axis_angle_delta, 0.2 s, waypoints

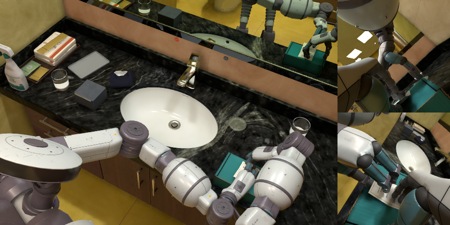R 884 -256 918, -1 -15 -99, -17 97 -15, 67, tips 21 14 154, 30 103 155, 6 100 154. L 811 -237 933, 63 32 -71, -72 -10 -68, 28, tips 22 -31 152, 30 -79 154, 5 -80 154. Base. Camera 50 -611 2242, 43 49 -76, 76 -65 2

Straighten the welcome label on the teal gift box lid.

right position: 0.1 -0.1 -0.6; rotation: -0.91 0.28 -0.31 0.9; gripper: 6.9; thumb: 0.0 0.0 0.0; index: 0.0 -0.1 0.0; middle: -0.1 0.6 0.2
left position: 0.0 -0.1 0.0; rotation: -0.09 0.96 -0.27 0.2; gripper: 2.7; thumb: -0.2 -0.2 0.1; index: 0.0 0.1 0.0; middle: 0.0 0.0 0.0
base: 0.0 0.0 0.0
